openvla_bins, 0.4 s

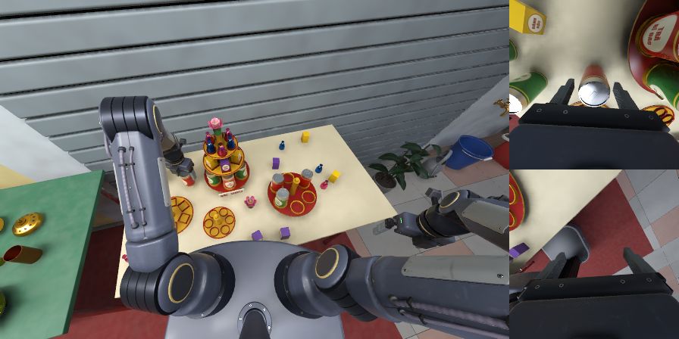R 439 209 552, 0 55 83, 95 27 -18, 110. L -326 28 854, 0 56 83, 97 20 -14, 74. Base. Head 0 56. Camera 794, 0 -56 -83

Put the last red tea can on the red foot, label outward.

128 128 128 128 128 128 255 128 129 130 128 128 128 111 128 128 128 128 128
